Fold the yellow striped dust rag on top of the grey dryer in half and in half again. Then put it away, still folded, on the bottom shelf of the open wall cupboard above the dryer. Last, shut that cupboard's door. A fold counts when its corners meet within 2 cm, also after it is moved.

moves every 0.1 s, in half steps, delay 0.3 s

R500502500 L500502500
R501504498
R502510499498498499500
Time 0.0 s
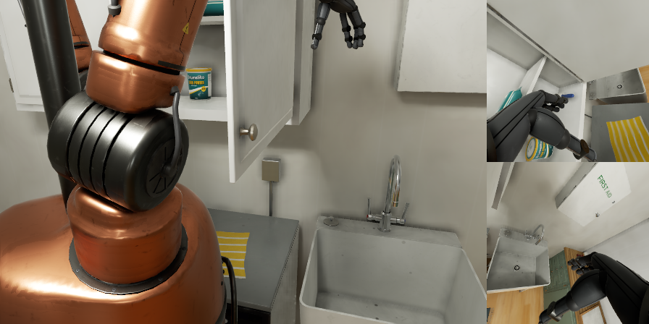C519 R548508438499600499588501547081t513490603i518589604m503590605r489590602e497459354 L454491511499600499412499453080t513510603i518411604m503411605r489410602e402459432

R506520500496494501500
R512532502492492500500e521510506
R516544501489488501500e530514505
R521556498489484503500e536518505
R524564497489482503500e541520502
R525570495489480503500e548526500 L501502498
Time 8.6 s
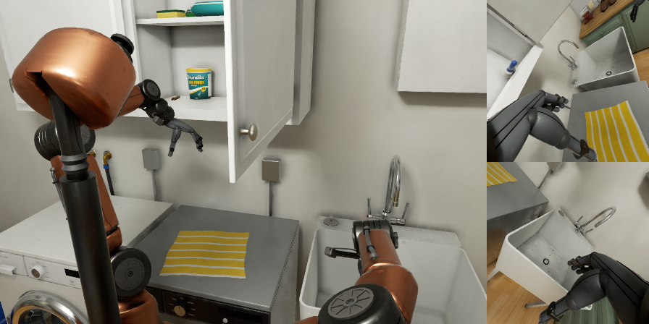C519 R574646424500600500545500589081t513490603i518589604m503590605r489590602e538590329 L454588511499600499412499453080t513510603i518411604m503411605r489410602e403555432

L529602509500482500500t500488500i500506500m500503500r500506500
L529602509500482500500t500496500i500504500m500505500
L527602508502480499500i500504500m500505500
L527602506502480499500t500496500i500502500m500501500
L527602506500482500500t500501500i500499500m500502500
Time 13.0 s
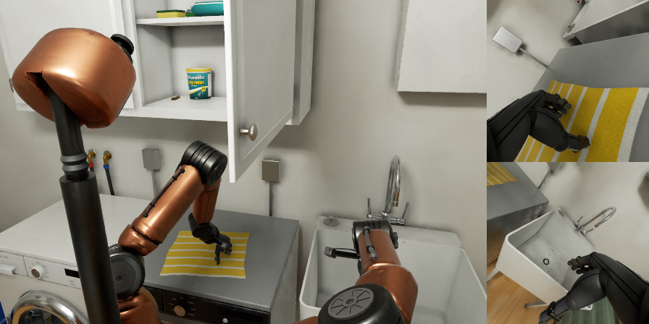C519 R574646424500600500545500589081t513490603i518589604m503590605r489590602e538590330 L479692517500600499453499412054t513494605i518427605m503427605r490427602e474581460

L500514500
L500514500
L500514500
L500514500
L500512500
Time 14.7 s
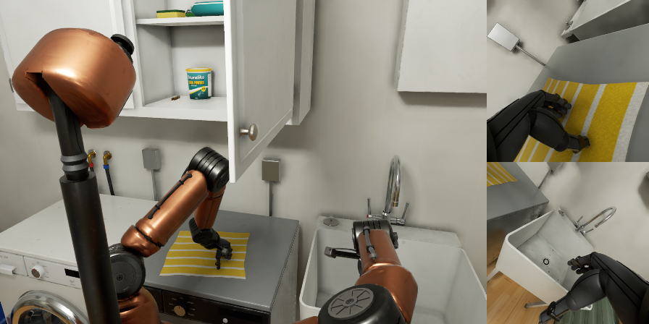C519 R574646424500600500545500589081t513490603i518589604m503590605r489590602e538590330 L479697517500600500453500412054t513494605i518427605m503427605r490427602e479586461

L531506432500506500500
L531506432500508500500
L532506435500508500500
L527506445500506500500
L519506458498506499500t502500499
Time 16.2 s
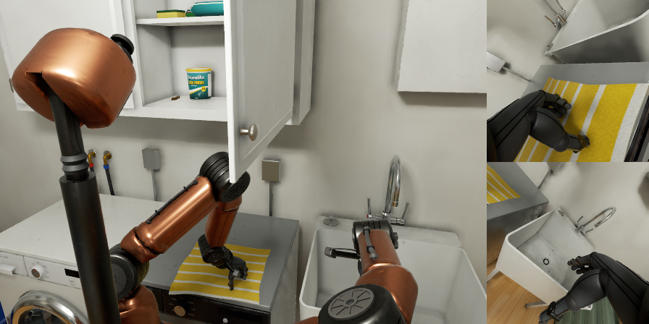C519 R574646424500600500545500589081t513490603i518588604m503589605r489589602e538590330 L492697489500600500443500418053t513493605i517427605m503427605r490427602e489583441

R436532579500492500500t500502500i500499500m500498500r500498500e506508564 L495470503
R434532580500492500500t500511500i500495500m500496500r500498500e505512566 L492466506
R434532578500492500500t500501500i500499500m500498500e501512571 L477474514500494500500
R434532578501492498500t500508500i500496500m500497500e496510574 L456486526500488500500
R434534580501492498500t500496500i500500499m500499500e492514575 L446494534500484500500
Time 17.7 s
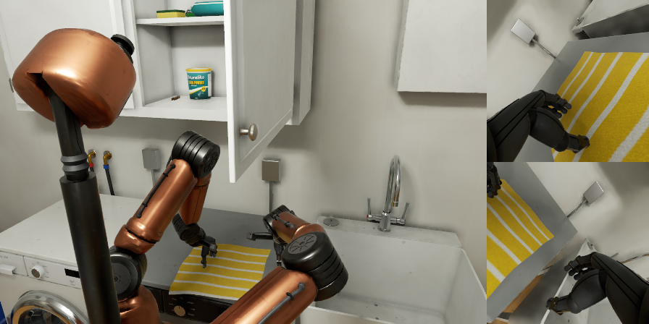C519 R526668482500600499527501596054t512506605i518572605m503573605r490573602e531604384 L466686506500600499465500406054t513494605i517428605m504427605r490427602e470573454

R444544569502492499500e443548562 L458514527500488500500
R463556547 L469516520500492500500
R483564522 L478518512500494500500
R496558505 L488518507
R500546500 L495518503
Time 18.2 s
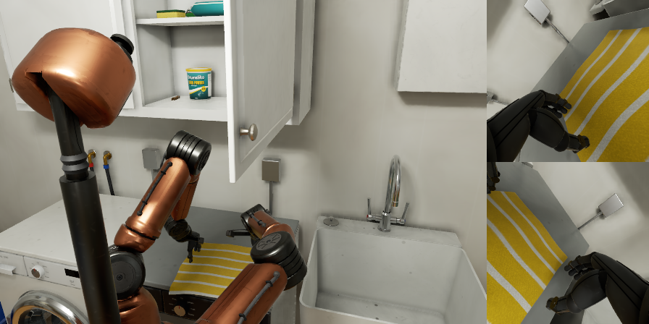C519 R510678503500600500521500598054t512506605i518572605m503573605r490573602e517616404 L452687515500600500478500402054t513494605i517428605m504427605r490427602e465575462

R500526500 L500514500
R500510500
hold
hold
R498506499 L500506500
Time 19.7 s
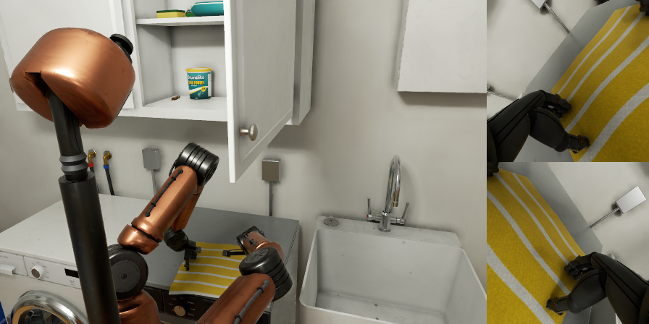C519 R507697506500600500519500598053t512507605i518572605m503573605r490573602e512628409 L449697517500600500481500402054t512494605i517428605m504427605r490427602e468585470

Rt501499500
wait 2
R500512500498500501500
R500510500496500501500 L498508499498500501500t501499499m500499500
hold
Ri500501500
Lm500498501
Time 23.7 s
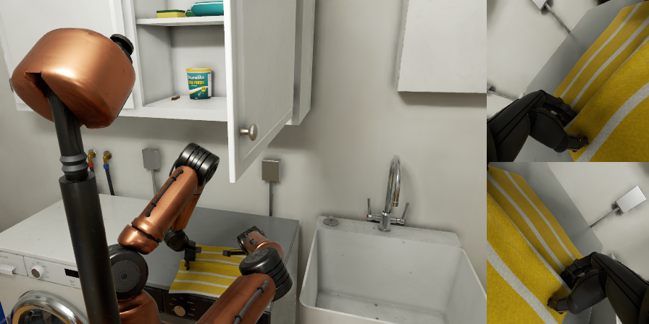C519 R507697506500600501519500598033t512508604i518554605m504553605r490551602e512628409 L449697517501600501482501402032t512492604i517447606m503447605r490448602e469585470

Ri500495500m500495500r500494500 L499508496i500506500m500505500r500505500
Ri500495500m500495500r500494500 Li500506499m500505500r500506500
Ri500495500m500495500r500495499 L501510498i500507498m500505500r500506500
Ri500495499m500495500 Lm500505500r500505500
R499510498i500495499m500495500 Lm500504500
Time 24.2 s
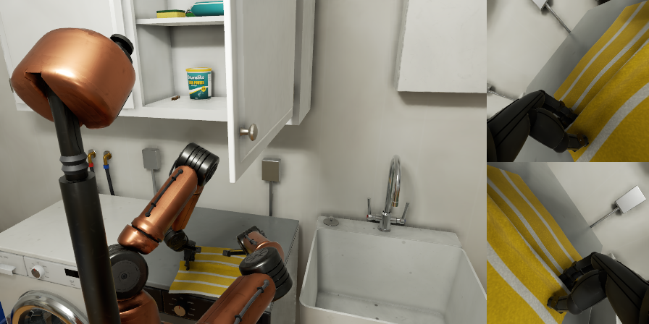C519 R507697506500600501519499598025t513508604i517546605m504545605r490542603e512628409 L449697517501600501482501402024t512492604i518456606m503454605r490456602e469585470

Rt500509500i500499500m500501500 Lt501489500i499500500m501500500
R500510500t500515499i500497499m500500499 Lt501483499i499503499m500501500
Rt501521497i499493497m500498498 Lt501478497i499507497m500502499
Rt501519497i499492497m500495499 Lt501481496i500508496m500505498
Rt501513497i499494497m500495499 Lt501487497m500505498
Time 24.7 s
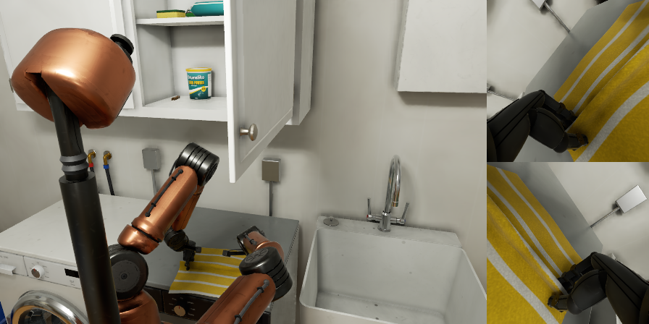C519 R506697506500600500519500598016t512511604i517540605m504540605r489538602e512628409 L449697517500600500482500402015t512489605i517461604m504461605r489462603e469585470

R500510500t501510498i499494497 Lm500503499
Rt501511498 Lt501488497i497504498
hold
Lt501488497
Rt502511497m501497499 Li500506497
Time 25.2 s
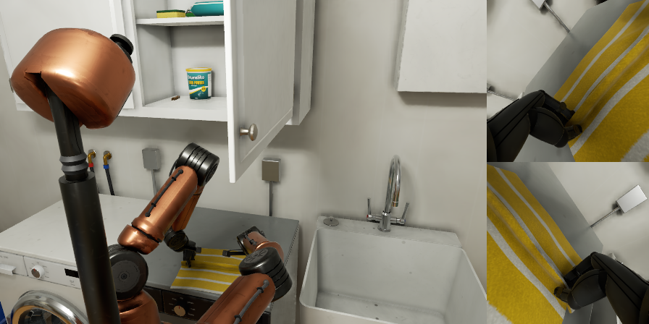C519 R506698506500600500519500598000t512525603i515537603m503536604r489538602e512628409 L449697517500600500482500402000t513476603i519465603m503464604r489462603e469585470

hold
R502506501 L501502502500502500500
R502494501502504499500 L504490507502504501500
R503474503505508497500 L508472515504508499500
R503450503507510498500 L511452520507510498500
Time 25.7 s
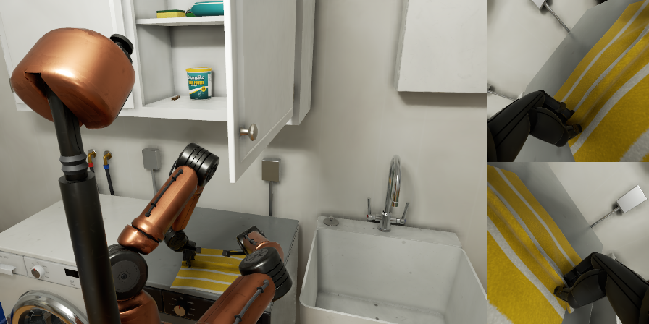C519 R506697506500600500519500598000t512525604i515538604m504536604r489538602e512628409 L449697517500600500482500402000t513474603i520464603m503464604r489462603e469585470

R505438504509512498500 L511440526509512498500
R508438507509514498500 L513438531509514498500
R512440510509516497500 L519440539509514497500e455454476
R514446515510518495500 L525448547510518495500e458466485
R514452515510520495500 L529454555510520495500
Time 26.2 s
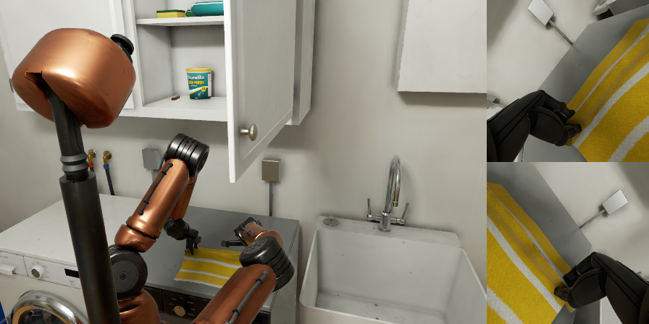C519 R508686507502600506527494596000t512525604i515538604m504537605r489538602e512621408 L452686523501600505473505404000t513474603i520464603m503465603r489462603e463577466

R516456515510520495500 L531456557510520495500
R516458517512520495500 L534456554512522495500
R516458515512522495500e484486506 L536458553512522495500
R512464510510522495500 L535464550510520495500
R504478499509522497500 L528476538510520495500
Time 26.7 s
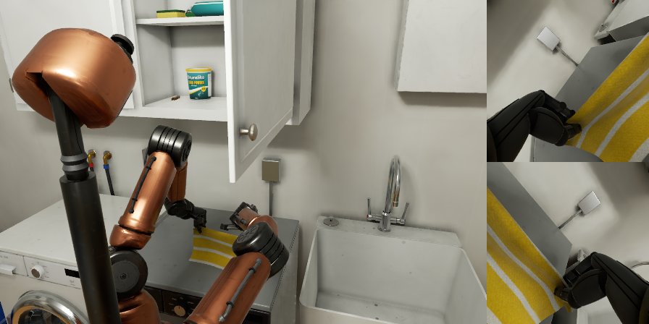C519 R512672512508599514543484589000t512525603i515538604m504537605r489538602e509612408 L459671537507599513457515411000t513474603i520464603m503465603r489462603e453570464

R492496485507518498500 L512496514507518496500
R482520469 L492522485502510499500
R474538461498502501500 L477538466498504501500
R471546458495500503500 L470544460497500503500e506502502
R469544459495500503500 L469546459497500503500e507504504
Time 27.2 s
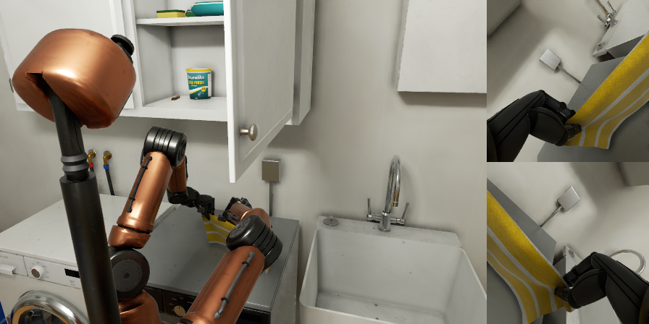C519 R513666511514597520558476578000t512525603i515538604m504537605r489538602e506608409 L466665546514597519443524422000t513474603i520464603m503465603r489462603e449571467

R470546460495500503500 L469546457495500503500e505506506
R470546460495500503500 L469544459495500503500
R470544460495500503500 L469544459497500503500
R471544458497500503500 L470544460497500503500
R471544458497500503500e509504497 L470544460495500503500
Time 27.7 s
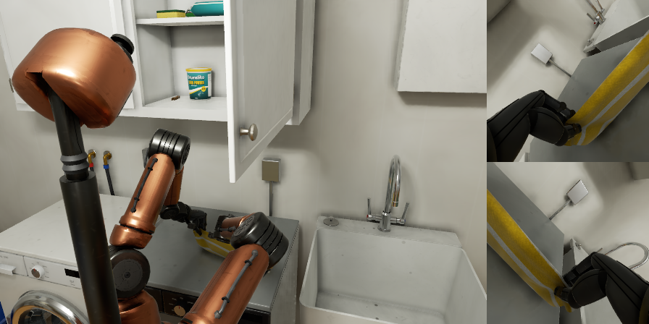C519 R505678500512598516558480579000t512525603i515538604m504537605r489538602e508606406 L458677535512598516442520421000t513474603i520464603m503465603r489462603e451574470

R470544460495500503500e509506497 L470544460495500503500
R469544459495500503500 L469546459497500503500
R472542462497500503500 L472542462497500503500
R478534470497500503500 L478532468
R485522481t502510497m500499498r500501501 L486522479t501491497i497504498m501500500r500499500
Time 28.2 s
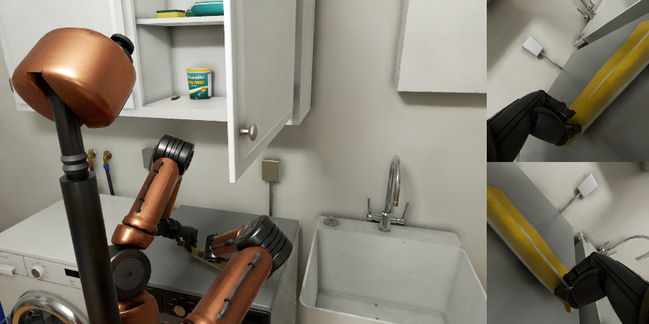C519 R497689489510599513559484579000t512525603i515538604m504537605r489538602e510607405 L450688524509599513441516421000t513474603i520464603m503465603r489462603e452580475

R493512489t501502499i502504501m499510501r499509502 Lt500499500i498495502m500489503r499489501
R499504498t501490501i502520503m499525502r498523502 Lt500510501i499479503m498473503r499476501
Rt500484501i502528502m500526501r499527500 Lt500517501i500473502m500472502r500474500
Ri501525500m501517499r500518499 Li500478500m500483499r501483499
Rm501511499r502509498 Li499485499m501489499r501491499
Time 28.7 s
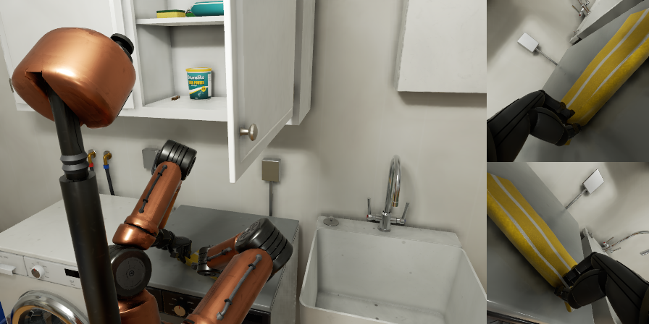C519 R492695483508599511559486579002t513526603i516540604m503542605r489544603e511609406 L445694518509599511441514420001t513473603i519460605m503458605r489456603e453585479

Rm500506500r501505499 Lr500495499
hold
Rr500502500 Li499499500
hold
hold
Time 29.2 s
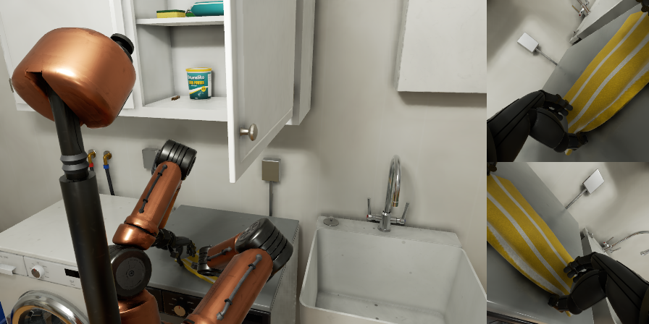C519 R492695483508599511559486579045t512510604i517568605m504568605r489568602e511609406 L446694518508599511441514420045t513490604i518432606m503432606r489432602e453585479

hold
R499490498t500496500i500504500m500505500r500504500 L499492498t500504501i500496500m500496500r500496500
R497478497 L499478498
R497462497 L497462495t500503500
R495452496m500501500 L497452495e474442456
R492446498 L501448496e470438449
R489450501500498500500 L507452496498502499500e465442450
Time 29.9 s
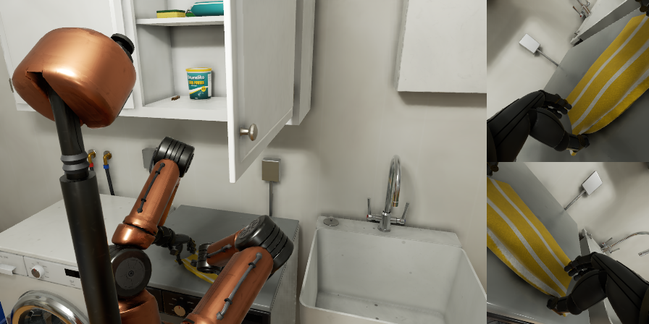C519 R492691483508599511559486580053t512507604i517572605m503572605r489572602e511607405 L445690518508599511441514420053t513494605i517428606m503428606r489428602e451582477

R490468505499486496500 L511466497499514502500
R492486506498474493500 L512484502499528504500
R491494508498466491500 L516494503499536504500
R491496508498464491500 L518496503499536502500
R489500507497464491500 L518498501501536502500
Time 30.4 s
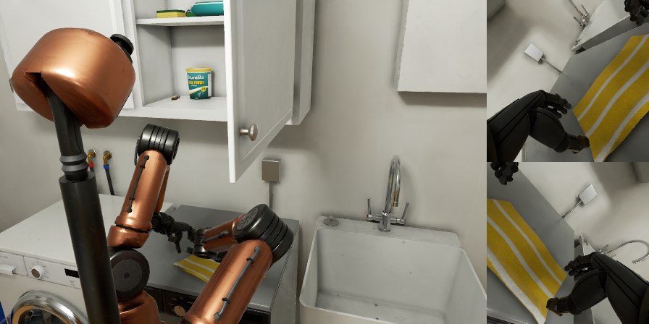C519 R490679484509599512553485584054t512506604i517572605m503573605r489573602e510599402 L447678517508599511435513425054t513494604i517428606m503427606r489427602e445570467

R489500507498466493500 L520500502501536504500
R489500509498466493500 L522502503499536504500
R488500511498464491500 L522502503499536504500
R488500511498464491500 L522502503499536504500
R488502511498466491500 L522502503499536504500e517510505
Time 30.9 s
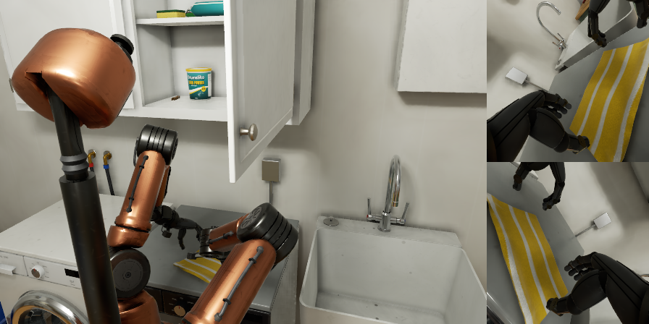C519 R487678486513598513522484596054t512506604i517572605m503573605r489573602e512597400 L452677517508599507413510451054t513494604i517428606m503427606r489427602e443571468

R488504511498466493500 L522502503499536502500e519512506
R487506509498466493500 L522504503499536502500
R484506512498466491500 L526508504501536504500
R481510513497464491500 L530510503501536504500
R476514516496464493500 L537514501499536502500
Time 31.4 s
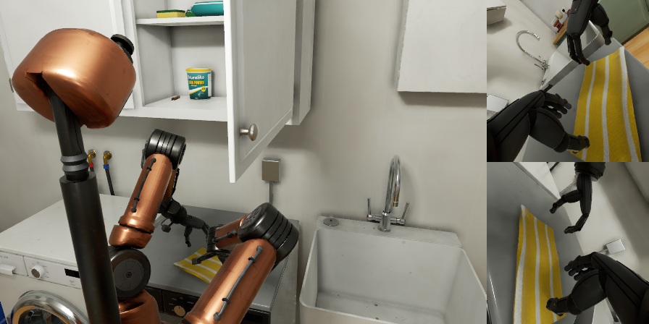C519 R484678489516597516488485598054t512506604i517572605m503573605r489573602e512597399 L458677518507600504402507483054t513494604i517428606m503427606r489427602e448575471

R476516518498466493500 L539518501499534502500
R476518518498466491500e469500520 L539520501499534504500
R476520518498468491500e491520516 L539520501499534504500
R474522517498468491500 L541520502501534502500
R474524515498466491500 L541522502501534502500
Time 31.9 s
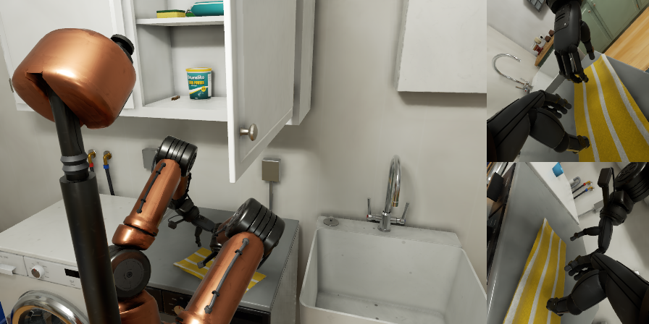C519 R479681494517597520455490589054t512506604i517572605m503573605r489573602e506596403 L467680519505600501402504517054t513494604i517428606m503427606r489427602e454581475

R476524516498464491500 L541522502499534504500
R476522518498464491500 L539522501499534504500
R479518514498468491500 L533518502501530502500
R483514509500476494500 L525514499501522502500
R490510505501486496500 L515508498500512500500
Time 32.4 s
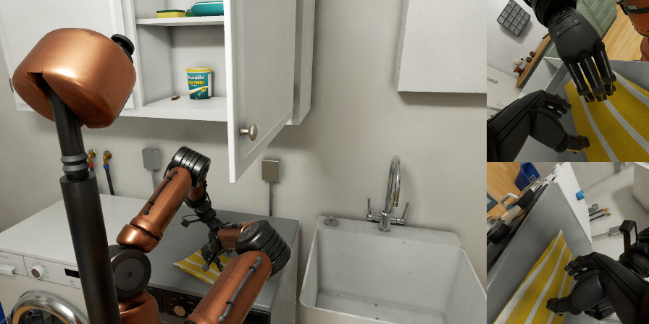C519 R472686499518596524430495571054t512506604i517572605m503573605r489573602e510611407 L478685519501600499412501547054t513494604i517428606m503427606r489427602e462590478

hold
R500502500500500500500 L498502499500500500500
hold
R499502498 L500502500
R495510475 L506510495
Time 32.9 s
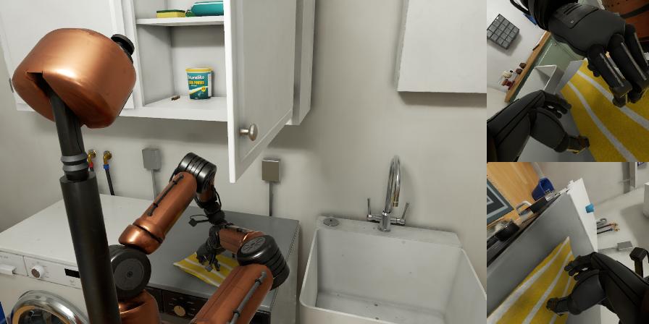C519 R469688501517595526420498560054t512506604i517572605m503573605r489573602e510621409 L483688519501600500420501560054t513494604i517428606m503427606r489427602e465595479

R490522449500498500500 L512520487
R496530459 L512530487
R503536489 L506536494
R506540506 L500536500
R505536510 L499534502
R505524506 L500524500
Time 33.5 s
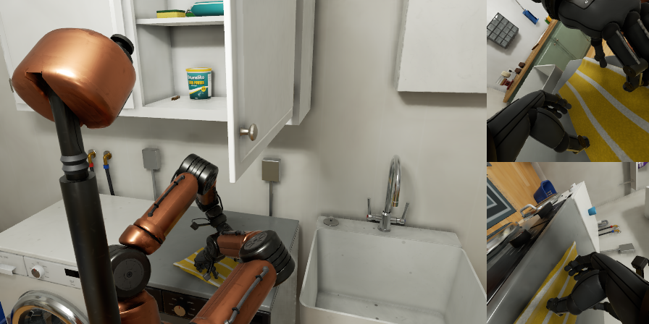C519 R468692494517595526419498559054t512506604i517572605m503573605r489573602e513617407 L485691517500600500420500559054t513494604i517428606m503427606r489427602e467597479

R504520501 L500516500
R502516501i501501501
R502512499t502501501 L500512500t500499500
Ri502501501
Li500499499
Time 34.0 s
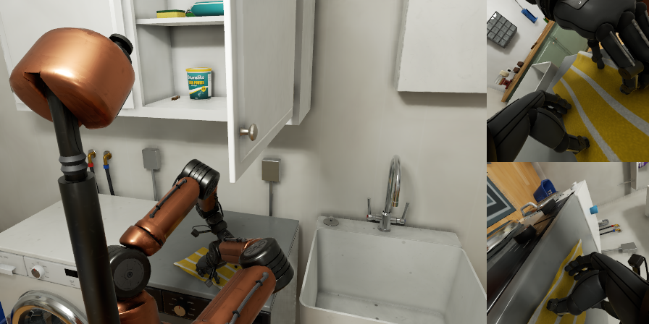C519 R469697495516595527419497559054t511506604i517572605m503573605r489573602e512622408 L485697517501600500419501559054t512495604i517428606m503428605r489427602e468601481

Rt502500500i502501500 Lt500498500m500498500
Rt502499500i502502500r500499500
Rt501504500i501499500m500498500r500495500 Li500499500
Rt501509500i500495500m500496500r500494500 L500510500t501498501m500498501
R500512500t501510500i500494500 L500508500499500502500t500494501i500505501m500502501r500504500
Rt502514498i500491499m500495499r500497500 Li500506501m500505501r500505500
Rt502513498i501490499m500494499r500496500 L500510500t500496499r500505500
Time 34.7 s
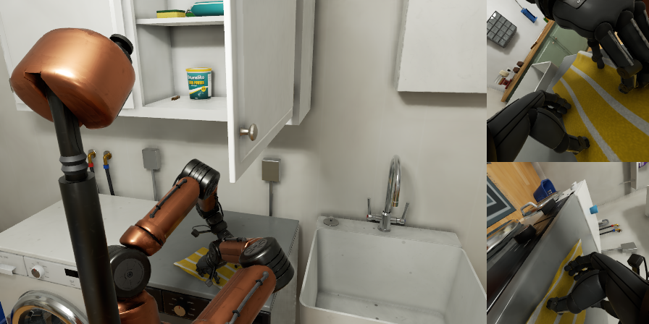C519 R469697495517595527419497559053t512507605i517573605m503572605r489571602e512621408 L485697517501600500419500559054t512495604i517428605m503428604r489427602e468601480

R502510499t502511498i501489499m500493499r500494500 Lt500497500i500505500m500505501r500505500
Rt501508499i501491500m500494500r500494500 Lt500496500i500505500m500505500r500505500
R502510499t501507499i500491500m500494500r500494500 L498510501t500495500i500505500m500505500r500505500
R502512499t500506499i500492500m500495500r500495500 L498508501i500506500m500505500r500505500
R502512499t500505499i500492499m500495500r500495500 Lt500495500i500506500m500505500r500505500
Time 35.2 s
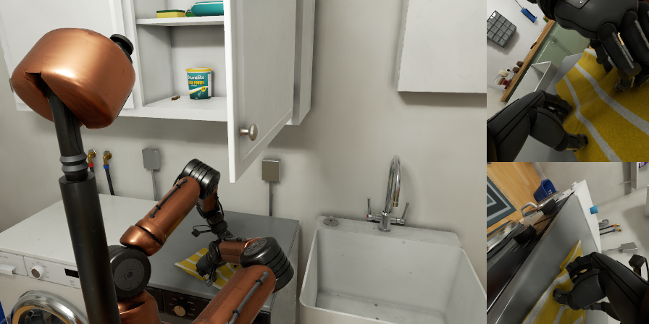C519 R469697495516595527419497559028t513523603i517564604m503564604r489564602e512621408 L485697517500600500420500559046t512491604i517433606m503432605r489433602e468600480

Rt500505499i501493499m500495500r500495500 Lt500495500i500506500m500505500r500505500
Ri501494499r500496500 L500510500t500495500i500506500m500505500r500505500
Rt500504499i500495499m500496499r500496500 Lt500495500i500506500m500505500r500505500
Ri500495499m500497499r500497500 Lt500495500i500507500m500505501r500505500
Rt500503500r500497500 L498510501t500495500i500507500m500504501r500505500
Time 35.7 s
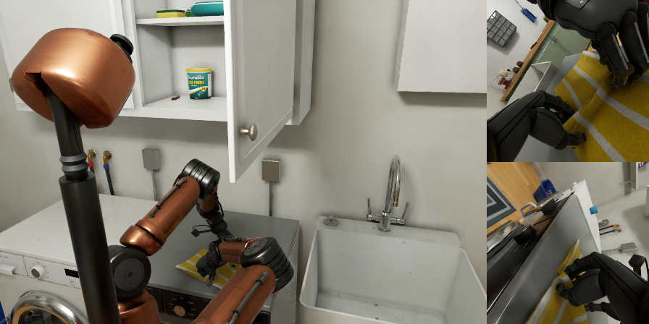C519 R469697495516595527419497559011t513532602i517555604m503556605r489555602e512622408 L485697517500600500419500559033t512486605i517440606m503439605r489441602e468600480

Rt500503499m500498500 Lt500494500i500507500m500505500r500505500
R502512501i500497500m500498500r500498500 L498508501t500494500i500507500m500506500r500505500
Rt500503499m500498500 Lt500494500i500507500m500505500r500505500
R502510499m500498500 Lt500494500i500508499m500505500r500505500
Rt501504499i500497500r500499500 L499510502t500494500i500509498m500505500r500505500
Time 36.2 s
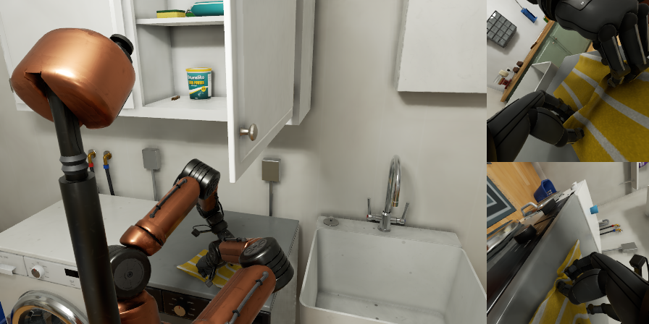C519 R469697495517595527419497559003t513535601i517550603m503552604r489550602e512622408 L485697517500600500419500559019t512480605i517449606m503447605r489449602e468600480

Rt501505499m500498500r500498500 Lt500493500m500505500r500506500
Ri500496500 L500510500t500492500m500505500r500506500
Rt501506498m500498499r500498500 Lt500497499m500505500r501505500
Ri500495499m500497499 Lm500506500
Rt501507498r500498500 L500510500t501489497m500502499
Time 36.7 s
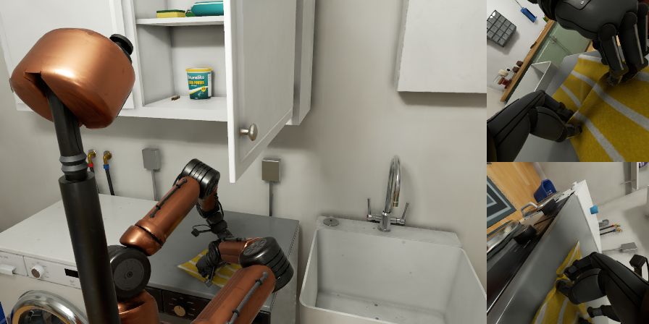C519 R468697495517595527419497559002t513535602i517549604m503550604r489548602e512622408 L485697517500600500419500559004t512474605i518459605m503455605r489457602e468600480

L500508500t501483496i499506498m500502498
Lt502478493i499508496m500502497
Ri500495498m500497499
L500510500t502480493i499510496m501504498
hold
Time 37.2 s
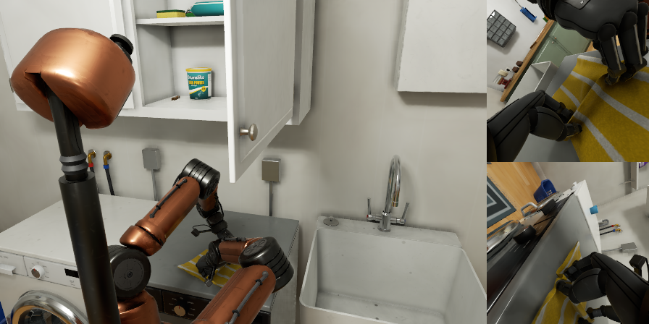C519 R468697495516595527419497559001t513535602i517548604m503548604r489546603e512621408 L485697517500600500419500559001t513472605i518458605m503458606r490461602e468600480

hold
Rt501507497
hold
R502510499 L502508501
R505500497 L502498499
R507486496 L505484497
R508464494t500506498i501495499 L508462494
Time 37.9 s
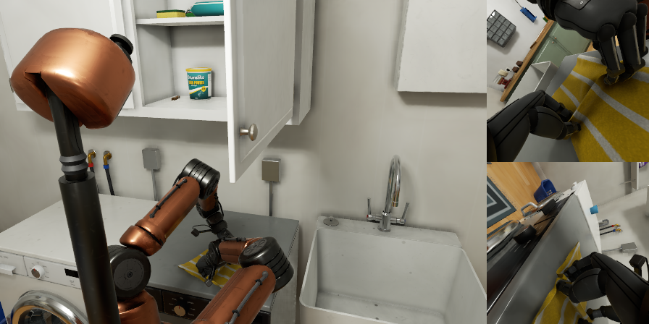C519 R469697495517595527419497559001t513535602i517549604m503548604r489545603e512621408 L485697517500600500419500559000t512471605i516458605m503458605r490461602e468600480

R509446490t500501500i501497500m500499500 L509444490
R514440488t500499500i500499500m500500501 L514440488
R518440482t500501500i500498500r500499500 L520442483
R530444478m500499500 L530446478
R540448470 L540448470
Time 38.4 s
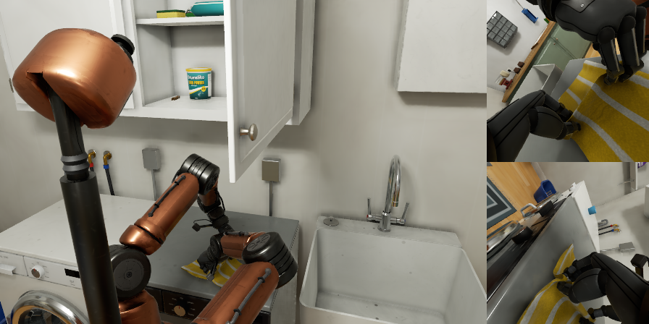C519 R471690494517595526419498559001t513534603i518548604m503548604r489545603e514616406 L486689516500600500419500559000t512470605i516458605m504458605r490461602e468594477

R546454464r500499500 L546452464
R550456461 L551456461
R552460459 L553458462
R551462461e539484447 L551460461
R538472470e529492459 L539470468
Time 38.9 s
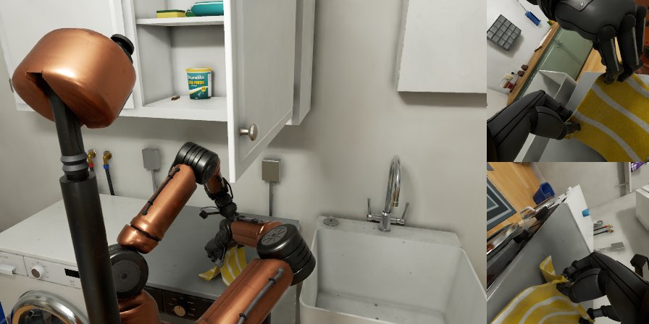C519 R480674487517595526419498559001t513533603i518548605m503548605r489545603e522607396 L495674509500600500420500559000t512470605i516458605m504458605r490461602e468583468

R525486480498500499500 L525486480
R498510499 L499510502
R473530521 L475532522
R459542531 L459544531
R459544531 L457544531
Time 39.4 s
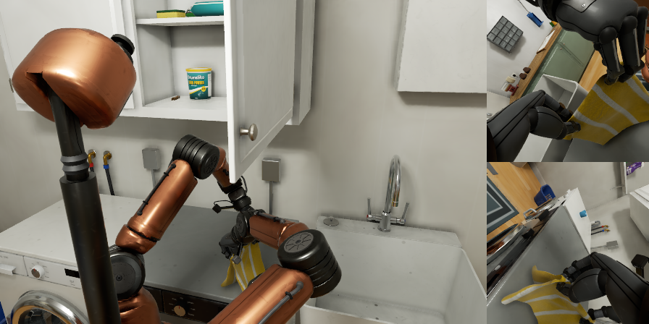C519 R491665479517595526419498559001t513533603i518548605m503547605r489544603e531604385 L507665501499600500419499559000t512470605i516458605m504458605r490461602e470576460

R460544530 L460542530
R458542529 L460542530
R458544529 L458544529
R460544530 L458544529
R460542530 L460544530
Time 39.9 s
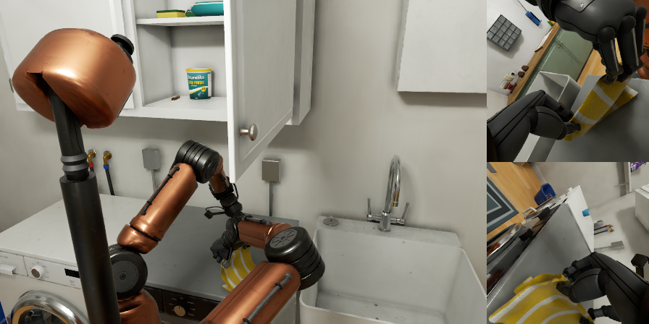C519 R482675486517595525419499559001t513533603i518548605m503547605r489544603e524608395 L498674508500600500420500559000t512470605i516458605m504458605r490461602e469583467

R460542530 L460542530
R460542530502500501500 L460542530
R460542530 L460542530
R465536525 L465536525
R474526517 L474528517
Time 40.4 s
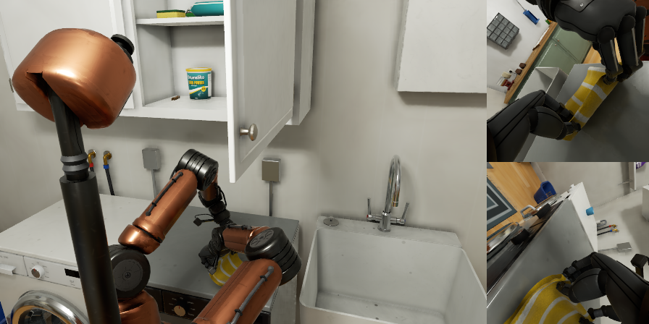C519 R471686494517595525419499559001t513533603i518548605m503547605r489544603e514614405 L487686516500600500420500559000t512470605i516458605m504458605r490461602e467592476

R487514509t500498500i500502500m500503500r500504500 L487516509t502487496i501504498m500499499r499495501
Rt499487502i500511501m500512501r500511500 L495506503t501503499i502489501m500486500r498482502
R498502499t499479502i500519501m500518501r500521500 Lt500517499i501477500m500480500r499475501
Rt500480501i500517500m500516500r501516500 Lt500522500m500479500r500477499
Rm500510500r501510499 Lt500517500i500483499m500486500r501487498
